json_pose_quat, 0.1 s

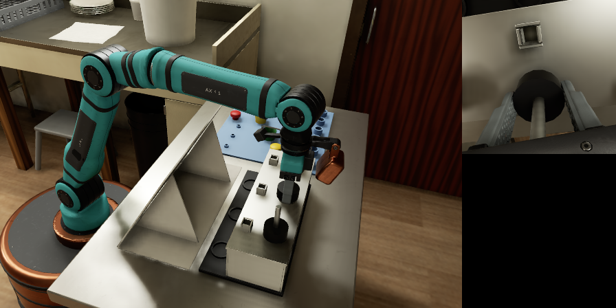R 849 -167 141, 0 0 -100, -8 100 0, 52. Base. Camera 913 -887 748, -23 78 -58, 95 31 3
{"arm": {"position": [0.849, -0.167, 0.141], "rotation": [0.000, -0.038, 0.999, -0.001], "gripper": 0.052}, "base": [0.000, 0.000, 0.000]}

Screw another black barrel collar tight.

{"arm": {"position": [0.849, -0.166, 0.139], "rotation": [-0.001, 0.256, 0.967, -0.001], "gripper": 0.042}}
